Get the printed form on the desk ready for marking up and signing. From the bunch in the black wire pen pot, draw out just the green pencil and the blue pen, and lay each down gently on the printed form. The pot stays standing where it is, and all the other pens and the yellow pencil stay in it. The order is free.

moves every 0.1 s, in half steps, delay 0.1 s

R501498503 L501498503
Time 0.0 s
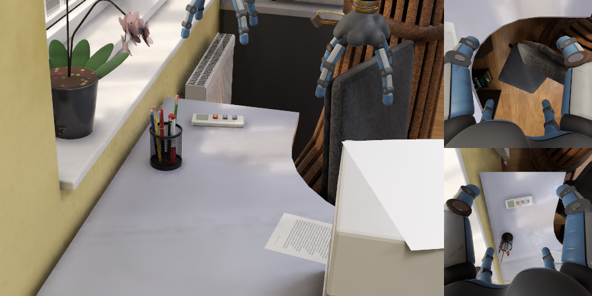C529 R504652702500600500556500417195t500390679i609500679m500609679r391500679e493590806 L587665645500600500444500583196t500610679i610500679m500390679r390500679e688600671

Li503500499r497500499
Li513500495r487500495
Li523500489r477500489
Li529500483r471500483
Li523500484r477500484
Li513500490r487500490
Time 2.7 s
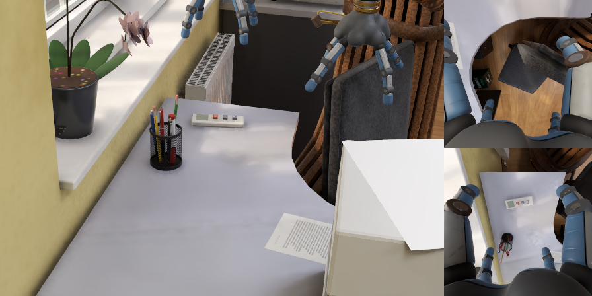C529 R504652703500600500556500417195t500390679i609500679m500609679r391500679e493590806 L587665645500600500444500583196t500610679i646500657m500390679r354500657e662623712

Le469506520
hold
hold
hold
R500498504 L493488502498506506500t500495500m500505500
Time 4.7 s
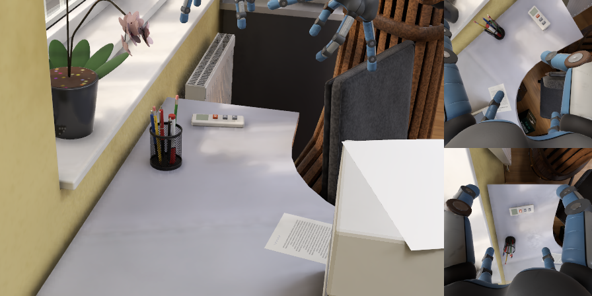C529 R502646719500600500556500417195t500390679i609500679m500609679r391500679e491590822 L559640644447585506502494600114t500573679i646500657m500439679r354500657e651625715

R498486533e479476528 L451504501498510510500t500489500m500513500
R498486533e490488528 L449502500498510510500t500488500m500513500
R496486535e483480528 L451502499497508509500t500488500m500513500
R498488533e472466528 L451502499497508509500t500487500m500513500
R498488533e479472527 L451504499498508510500t500487500m500513500
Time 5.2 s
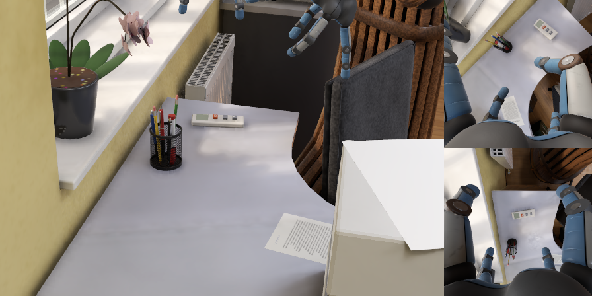C529 R501643727500600500556500417195t500390679i609500679m500609679r391500679e487585829 L546641643441580510511496599082t500557679i646500657m500456679r354500657e641626716

R499488532 L449504498498510510500t500487500m500513500
R498486529 L451502499497510509500t500487499m500513499
R498488527 L451502499497508509500t500487499m500513499
R498490527 L451504499497508509500t500487500m500506500
R499490525 L451504499498508510500t500489500m500506500
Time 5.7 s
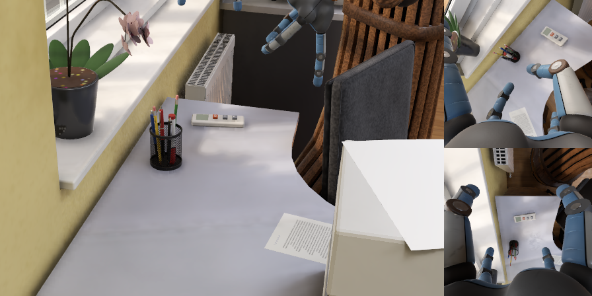C529 R500640735500600500556500417195t500390679i609500679m500609679r391500679e485581839 L530642642434574515521500598038t500534679i646500657m500477679r354500657e623624718

R499490521e492486516 L451506499498508510500t500488500m500503500
R500492517e484476513 L454508498497508509500t500498499i500500501m500506498
R501494515e483474511 L458516497497508507500t500492495i495500504m500516491r505500504
R501494513e486476510 L463524497499508508500t500496500i501500500m500499500r499500500
R503494510e491484507 L467532498499508508500t500495498i499500501m500505497r501500501
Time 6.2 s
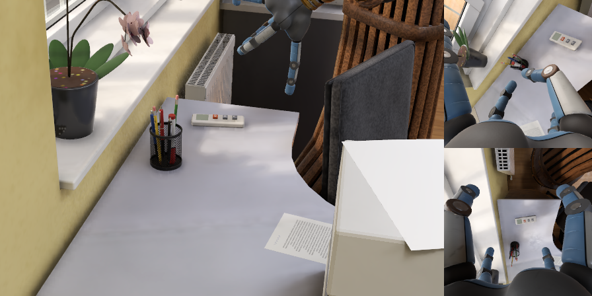C529 R499638741500600500556500417195t500390679i609500679m500609679r391500679e482576843 L517645642430568520530503595013t500521676i644500659m500488675r356500659e612622718

R502496507 L470538500497506507500t500490495i495500504m500513492r505500504
L473540498497506507500t500501502i501500499m500495503r499500499
L473540498497506507500t500501501i501500499m500498501r499500499
R502498501 L470540500498506506500t500496498i497500503m500505497r504500503
L470540500500506506500t500502501i502500499m500496502r498500499
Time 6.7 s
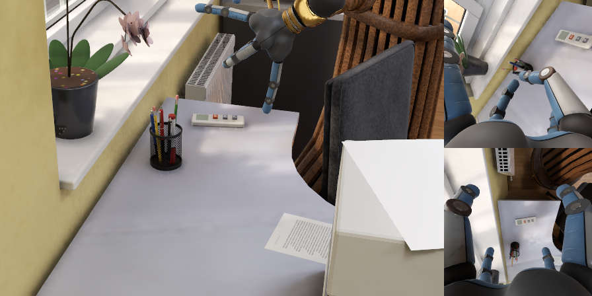C529 R499637742500600500556500417195t500390679i609500679m500609679r391500679e482575844 L508656641427564524536507593010t500518677i644500659m500488675r356500659e606620717

L471540498499506508500t500503503i502500498m500491504
L471540498497506507500m500488506
L473538498498506506500r499500499
L473536498498506506500e463484486
L477532500498504506500
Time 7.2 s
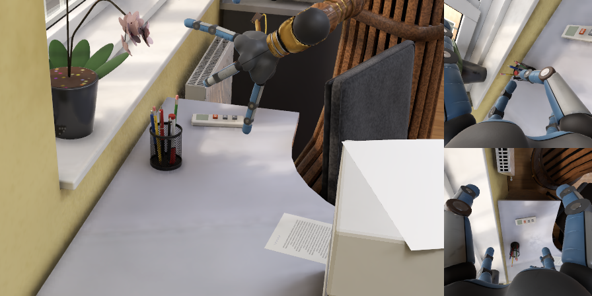C529 R499637742500600500556500417195t500390679i609500679m500609679r391500679e482575844 L499666641424559528541510590018t500519679i645500658m500482678r355500659e601618714

L483524500499504504500
L494512500
L500502500
Lr498500498
hold
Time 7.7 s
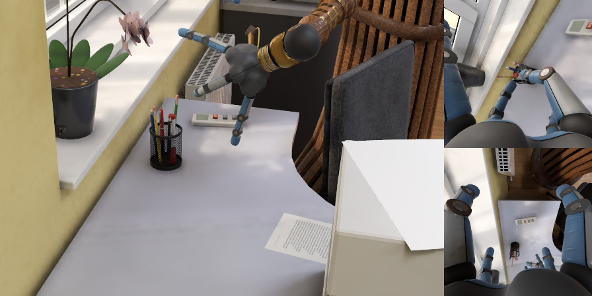C529 R499637742500600500556500417195t500390679i609500679m500609679r391500679e482575844 L495672640424557530544512589019t500519679i646500657m500481678r355500659e596616711

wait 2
L504498501
R504498500
L504498500
R504498501
hold
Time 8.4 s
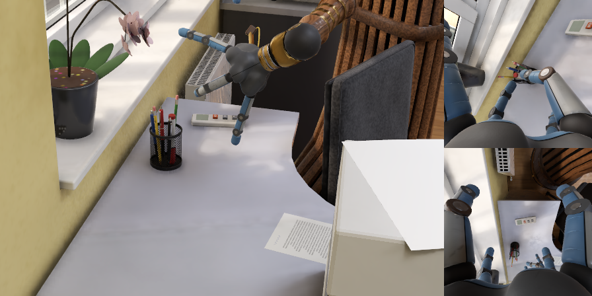C529 R499637742500600500556500417195t500390679i609500679m500609679r391500679e482575844 L495672640424557530544512589019t500519679i646500657m500481678r356500659e596616712

hold
L489508507499500502500
L472520513
L460528517497500501500
L458530516
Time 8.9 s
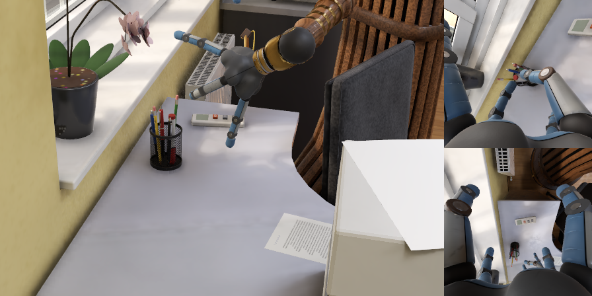C529 R499637742500600500556500417195t500390679i609500679m500609679r391500679e482575844 L490676643423557530544513589019t500519679i646500657m500481678r356500659e594614711

L462528516497498501500
L469524514
L476518512
L479512509
L485510507
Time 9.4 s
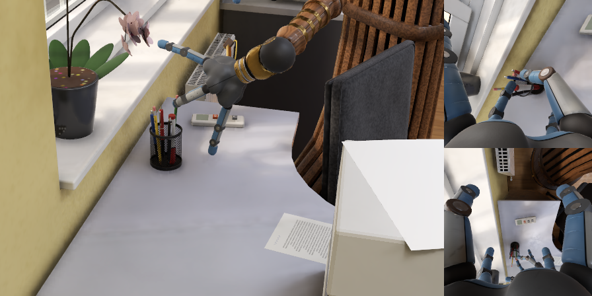C529 R499637742500600500556500417195t500390679i609500679m500609679r391500679e482575844 L481682646423556529543514589019t500519679i646500657m500481679r356500659e590613710

L490508505
L497504503
hold
hold
L502496501
hold
